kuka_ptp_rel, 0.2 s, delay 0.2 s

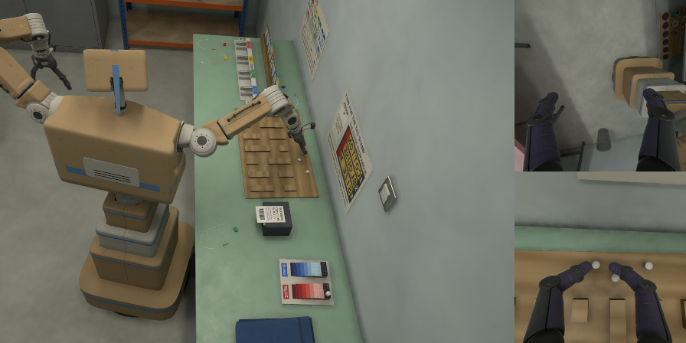R joints -55 135 -2 80 -35 3 -73, 400 -685 69, 14 -48 -86, -97 -26 -1, 25, tips 0 -21 146, 0 21 147. L joints -8 131 19 124 -69 35 -128, 290 413 234, 0 0 -100, 0 -100 0, 126, tips 0 75 146, 0 -74 147. Torso joints 447. Base. Camera -938 -458 1528, 62 -2 -79, 16 -98 15

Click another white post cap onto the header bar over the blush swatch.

R: PTP_REL {A1 -1.99, A2 -1.02, A3 0.27, A4 1.27, A5 1.13, A6 -2.69, A7 0.83}
R: GRIP(25.4)
L: PTP_REL {A1 -0.15, A2 0.06, A3 0.01, A4 -0.14, A5 0.05, A6 0.00, A7 -0.06}
